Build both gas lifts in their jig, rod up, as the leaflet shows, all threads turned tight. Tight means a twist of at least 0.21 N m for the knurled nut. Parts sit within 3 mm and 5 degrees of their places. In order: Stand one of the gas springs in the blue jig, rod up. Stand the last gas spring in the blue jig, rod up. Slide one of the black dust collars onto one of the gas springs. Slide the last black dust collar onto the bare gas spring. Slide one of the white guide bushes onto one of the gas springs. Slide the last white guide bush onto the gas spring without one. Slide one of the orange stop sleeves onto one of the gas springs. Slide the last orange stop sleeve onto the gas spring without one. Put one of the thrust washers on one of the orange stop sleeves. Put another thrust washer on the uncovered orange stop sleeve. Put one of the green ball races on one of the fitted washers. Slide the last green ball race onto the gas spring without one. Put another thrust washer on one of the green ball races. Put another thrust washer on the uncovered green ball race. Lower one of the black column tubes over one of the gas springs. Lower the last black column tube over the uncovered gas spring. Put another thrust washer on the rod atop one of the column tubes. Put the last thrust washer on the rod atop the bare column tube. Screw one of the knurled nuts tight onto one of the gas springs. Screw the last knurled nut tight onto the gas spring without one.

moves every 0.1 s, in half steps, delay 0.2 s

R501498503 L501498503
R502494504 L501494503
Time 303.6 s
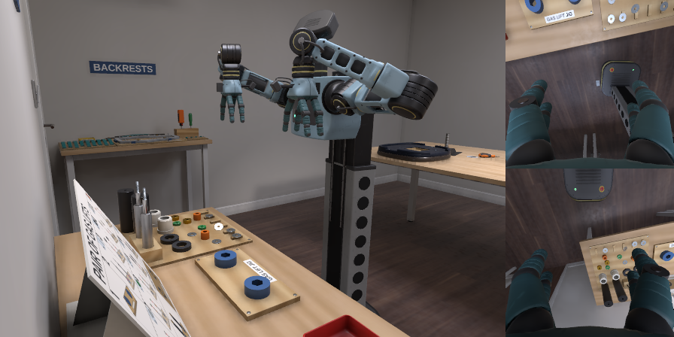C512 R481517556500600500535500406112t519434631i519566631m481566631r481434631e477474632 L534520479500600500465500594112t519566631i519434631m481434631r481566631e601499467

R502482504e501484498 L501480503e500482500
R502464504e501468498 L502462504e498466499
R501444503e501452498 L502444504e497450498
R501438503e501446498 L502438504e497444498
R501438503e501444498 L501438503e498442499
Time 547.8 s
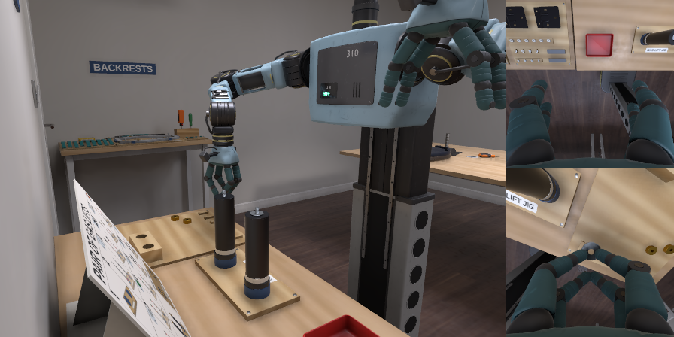C512 R480563481500600500416500555009t518490630i519515630m481506630r481495630e477489557 L562499363500600500448500585112t519566631i519434631m481434631r481566631e630478363

R540434384
R537444399
R530458418
R520474447
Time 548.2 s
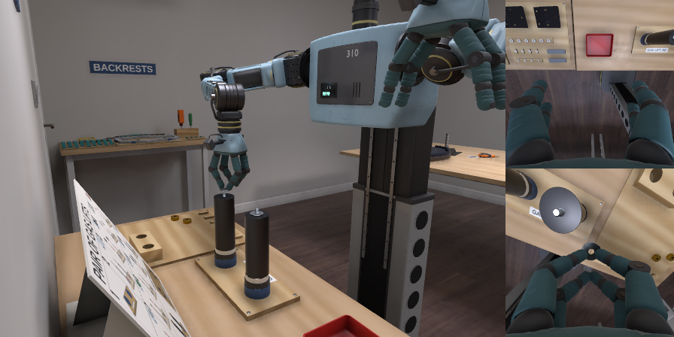C512 R486553461500600500416499555009t518490630i519515630m481506630r481495630e470488538 L562499362500600500448500585112t519566631i519434631m481434631r481566631e630478363

hold
hold
hold
hold
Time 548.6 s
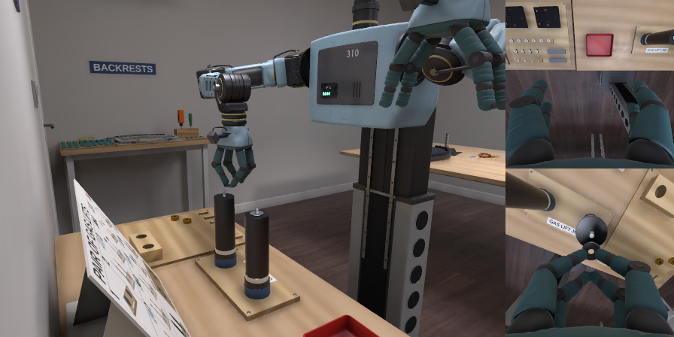C512 R490548452500600500416500555009t518490630i519515630m481506630r481495630e469488526 L562499362500600500448500585112t519566631i519434631m481434631r481566631e630478363

hold
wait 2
R500500504
hold
hold
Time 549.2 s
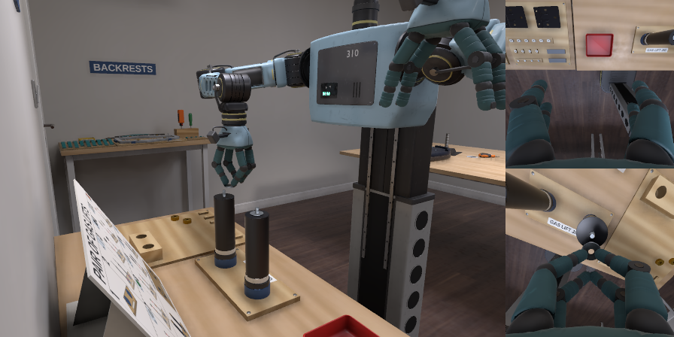C512 R490548452500600500416500555009t518490630i519515630m481506630r481495630e469488526 L562499362500600500448500585112t519566631i519434631m481434631r481566631e630478363

hold
hold
R494498494
R489498487
R484498479
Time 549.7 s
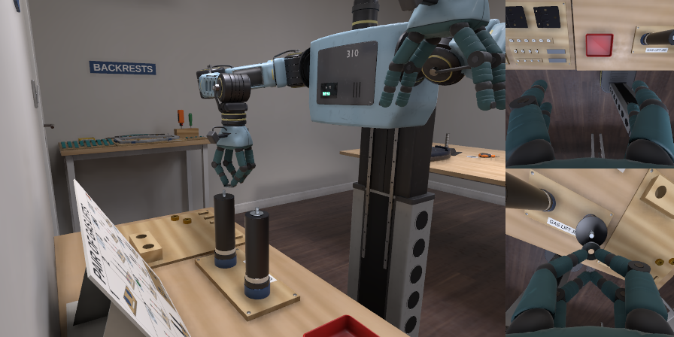C512 R489549453500600500416500555009t518490630i519515630m481506630r481495630e469488526 L562499362500600500448500585112t519566631i519434631m481434631r481566631e630478363

R484500479
R489502484
R495504492
R498504499
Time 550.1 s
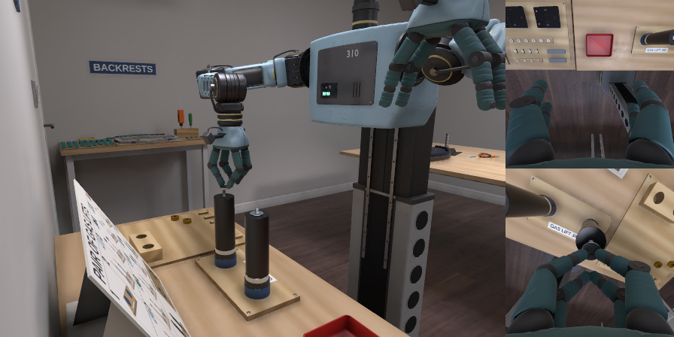C512 R487548450500600500416500555009t518490630i519515630m481506630r481495630e469488524 L562499362500600500448500585112t519566631i519434631m481434631r481566631e630478363

R499504502
R501506503
R501508503
R501512503
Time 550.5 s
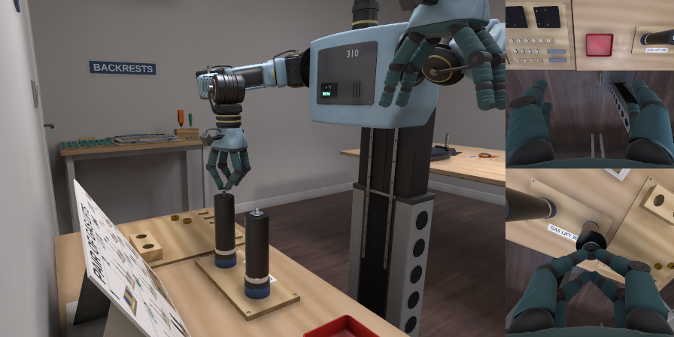C512 R486549448500600500416500554009t518490630i519515630m481506630r481495630e469488523 L562499362500600500448500585112t519566631i519434631m481434631r481566631e630478363

R501516503
R501518503
R501518503
hold
